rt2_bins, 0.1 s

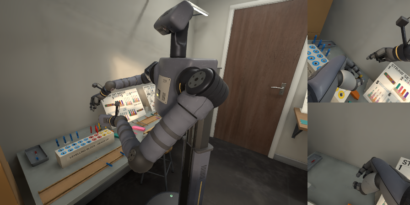R 459 -481 224, 37 21 -90, 50 -87 0, 5, tips 15 32 125, 15 61 125, 7 43 74, -10 40 66, -21 39 59. L 366 -346 211, -18 -94 -29, -98 19 -1, 0, tips 15 -37 124, 16 -58 125, 7 -44 72, -10 -40 64, -22 -39 57. Base. Camera 383 577 603, -34 -88 -32, -94 35 1

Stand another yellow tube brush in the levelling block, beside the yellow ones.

0 128 128 128 128 128 128 240 128 128 128 128 128 128 128 128 128 128 128 128 128 128 128 128 128 122 128 128 128 255 128 128 128 128 128 128 128 128 128 128 128 128 128 128 128 128 128 128
